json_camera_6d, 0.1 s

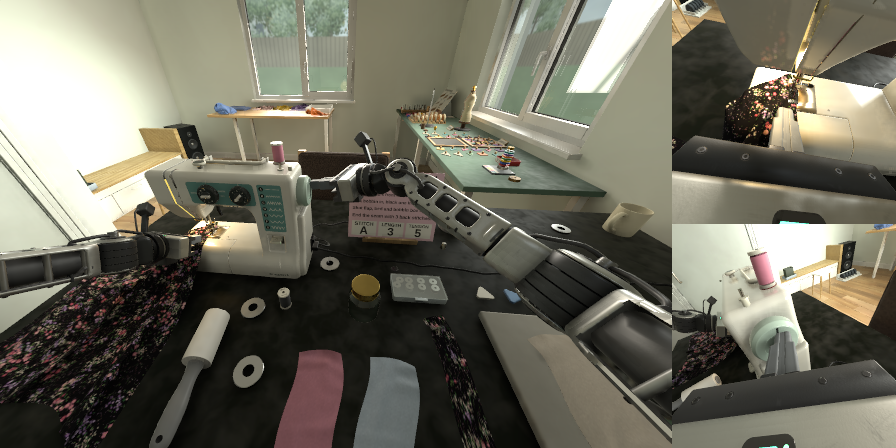R -49 -98 549, -86 -3 50, 44 -51 73, 0. L -390 41 621, 9 -8 99, 99 11 -8, 0. Base. Head 6 34. Camera 478, 0 -83 -57
{"right": {"position": [-0.049, -0.098, 0.549], "rotation": [-0.235, -0.858, -0.456, 0.445, -0.512, 0.735], "gripper": 0.000}, "left": {"position": [-0.390, 0.041, 0.621], "rotation": [0.105, -0.991, -0.087, 0.991, 0.112, -0.079], "gripper": 0.000}, "base": [0.000, 0.000, 0.000], "head": [0.100, 0.601]}

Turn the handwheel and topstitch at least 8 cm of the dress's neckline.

{"right": {"position": [-0.056, -0.073, 0.538], "rotation": [-0.235, -0.858, -0.456, 0.435, -0.513, 0.740], "gripper": 0.000}, "left": {"position": [-0.391, 0.043, 0.622], "rotation": [0.104, -0.991, -0.084, 0.991, 0.111, -0.078], "gripper": 0.000}, "base": [0.000, 0.000, 0.000], "head": [0.100, 0.599]}
